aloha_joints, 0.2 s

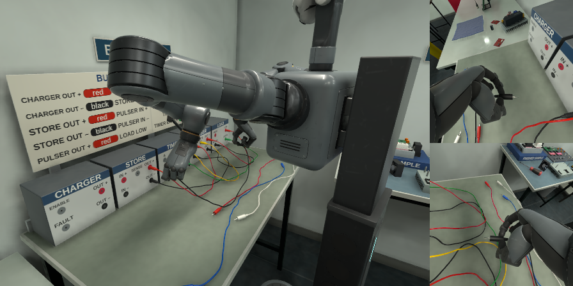R joints 90 50 -90 116 -90 94 37, 389 -87 139, 40 12 -91, -56 -75 -35, 0, tips 16 34 107, 25 56 108, 6 45 64, -14 43 56. L joints 80 100 -92 138 -107 87 0, 364 296 139, 38 -13 -92, 41 -86 29, 0, tips 15 -35 107, 25 -55 109, 6 -45 63, -14 -43 56. Torso joints 672. Base. Camera -210 688 495, 66 -68 -33, -72 -70 0
[1.393, 1.738, -1.604, 2.402, -1.859, 1.524, 0.001, 0.00, 0.015, -0.035, 0.107, 0.025, -0.055, 0.109, 0.006, -0.045, 0.063, -0.014, -0.043, 0.056, 1.562, 0.877, -1.577, 2.032, -1.575, 1.635, 0.651, 0.00, 0.016, 0.034, 0.107, 0.025, 0.056, 0.108, 0.006, 0.045, 0.064, -0.014, 0.043, 0.056, 0.672, 0.000, 0.000, 0.000]

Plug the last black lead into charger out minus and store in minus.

[1.392, 1.745, -1.604, 2.405, -1.860, 1.521, -0.001, 0.00, 0.018, -0.043, 0.103, 0.024, -0.047, 0.104, 0.006, -0.045, 0.063, -0.013, -0.042, 0.057, 1.564, 0.874, -1.576, 2.029, -1.573, 1.636, 0.651, 0.00, 0.019, 0.041, 0.104, 0.024, 0.049, 0.104, 0.006, 0.045, 0.064, -0.013, 0.042, 0.057, 0.672, 0.000, 0.000, 0.087]
